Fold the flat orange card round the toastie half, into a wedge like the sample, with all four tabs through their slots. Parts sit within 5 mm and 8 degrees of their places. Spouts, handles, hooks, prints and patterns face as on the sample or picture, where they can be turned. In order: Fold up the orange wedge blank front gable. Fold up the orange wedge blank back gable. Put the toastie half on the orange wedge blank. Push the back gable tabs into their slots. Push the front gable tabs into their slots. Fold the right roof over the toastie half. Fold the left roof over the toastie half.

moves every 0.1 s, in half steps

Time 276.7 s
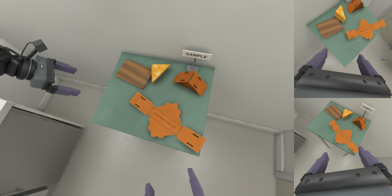C567 R497589231495579561592480533094e510551118 L416600308548587513534495406094e314548277

hold
B503497500
B509490500
B518481500
B527473500
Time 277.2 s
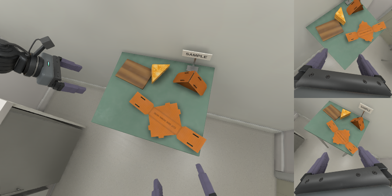C567 R504589234495579561592480533094e516551121 L423600312548587513534495406094e319548280

B534465500
B539460500
B542457500
B542456500
B541457500
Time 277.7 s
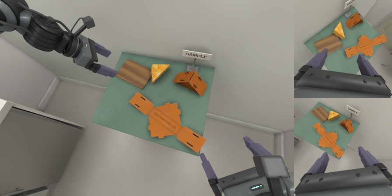C567 R533588249495579561592480533094e543551134 L452600326548587513534495406094e346548294

B538460500
B533465500
B527472500
B519481499
B509491500
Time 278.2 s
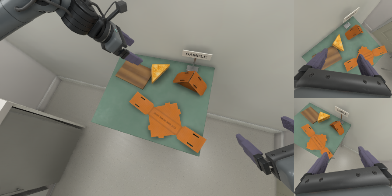C567 R554588258495579561592480533094e565551145 L473600336548587513534495406094e369548304

hold
hold
hold
hold
hold
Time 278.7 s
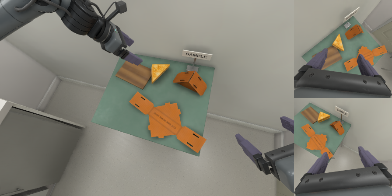C567 R553588258495579561592480533094e566551145 L472600335548587513534495406094e369548304

hold
R491512510500504509478 L505512487500508500460
R479528522499510522500 L511526469501516502460
R464548537497518538500 L519546448501528502460
R453564548495524548500 L525560432501540502500
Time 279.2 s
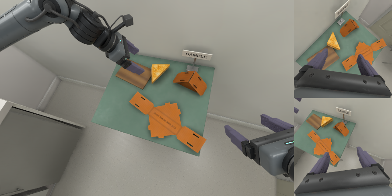C567 R547597265485578560597501523077e568549149 L475608327549587505518496402085e370550304

R452566549493524549500 L526562430500540500460
R454562546492522547500e529478546 L524556435500536500460
R457558542491520545500 L521554438500536500460
R463556540490520543500 L521554443499534498460
R463556540488520542500e485572541 L519554444498532496460
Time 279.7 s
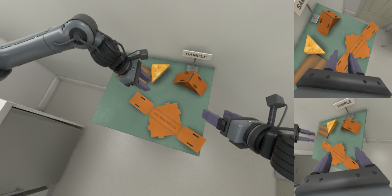C567 R535614276464573559590544501072e574550162 L482624309548587488483496402026e376557301

R457562542486518543500 L518556442500534496500
R453572548480520550500 L523568433499540494500
R450582550476522556500 L526578428499546492500
R453582547474520555500 L523580433500544489500
R461574536475518548500 L520572446500538489500
